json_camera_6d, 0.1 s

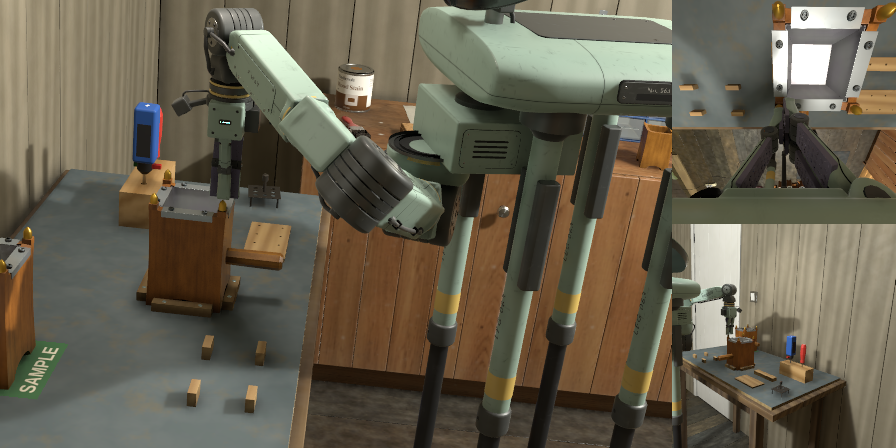R -173 -55 1583, -10 91 39, 4 -39 92, 0. Base. Camera 816, 10 -91 -39
{"arm": {"position": [-0.173, -0.055, 1.583], "rotation": [-0.994, -0.110, 0.000, 0.043, -0.390, 0.920], "gripper": 0.000}, "base": [0.000, 0.000, 0.000]}

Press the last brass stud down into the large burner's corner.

{"arm": {"position": [-0.173, -0.049, 1.585], "rotation": [-0.994, -0.110, 0.001, 0.044, -0.391, 0.919], "gripper": 0.000}, "base": [0.000, 0.000, 0.000]}
